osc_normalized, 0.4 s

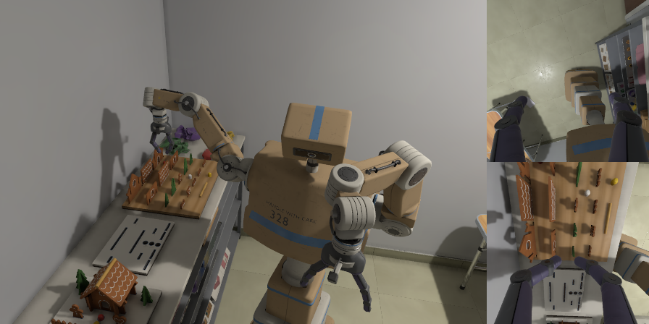R -136 -727 261, 0 0 -100, -29 96 0, 20, tips 0 -18 146, 0 18 147. L 399 187 400, 0 0 -100, 0 -100 0, 126, tips 0 75 146, 0 -74 147. Base. Camera 1021 246 1094, -77 -38 -51, -46 89 3

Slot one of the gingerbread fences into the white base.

[0.127, 0.152, -0.252, 0.000, 0.000, 0.000, 0.68, 0.000, 0.000, 0.000, 0.000, 0.000, 0.000, -0.003, 0.001, 0.001, 0.000, 0.000, 0.000, -1.00, 0.000, 0.000, 0.000, 0.000, 0.000, 0.000, 0.000, 0.000, 0.000]
